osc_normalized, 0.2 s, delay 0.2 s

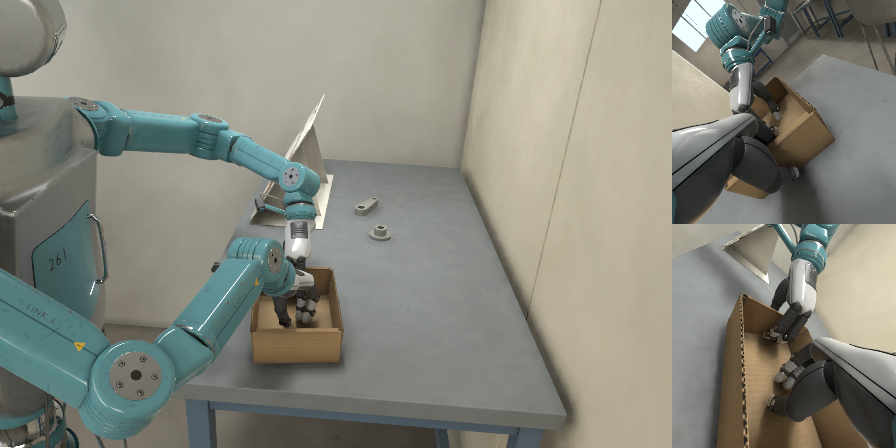R 505 75 19, 5 7 -100, 56 82 9, 21, tips 15 29 124, 21 65 126, 4 65 126. L 496 187 21, 1 -7 -100, -13 99 -7, 8, tips 16 -35 123, 20 -58 124, 5 -59 123. Base. Camera 550 -788 618, 2 91 -42, 100 0 5

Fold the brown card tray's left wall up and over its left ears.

[0.000, 0.000, 0.000, 0.000, 0.000, 0.000, 0.51, 0.006, 0.003, 0.007, 0.000, 0.000, 0.000, 0.000, 0.000, 0.000, 0.000, 0.000, 0.000, 0.000, 0.000, 0.000, 0.35, -0.001, 0.026, 0.000, 0.006, -0.042, 0.006, -0.001, -0.025, 0.006, 0.000, 0.000, 0.000]
